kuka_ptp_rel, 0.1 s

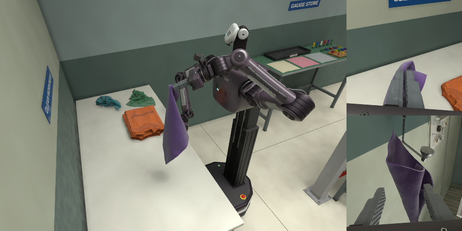R joints 38 48 -110 96 59 27 56, 418 -36 992, 54 80 25, -83 56 1, 55. L joints 151 66 -101 120 -61 10 -50, 506 166 1453, 78 -42 -47, -47 -88 0, 3. Torso joints 827. Base. Camera 831 936 1921, -30 -74 -60, -92 39 -3

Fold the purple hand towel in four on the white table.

R: PTP_REL {A1 0.25, A2 -0.10, A3 0.30, A4 -1.07, A5 -0.13, A6 1.56, A7 1.26}
L: PTP_REL {A1 -0.62, A2 1.10, A3 0.20, A4 -0.24, A5 1.39, A6 1.61, A7 -1.97}
L: GRIP(2.7)
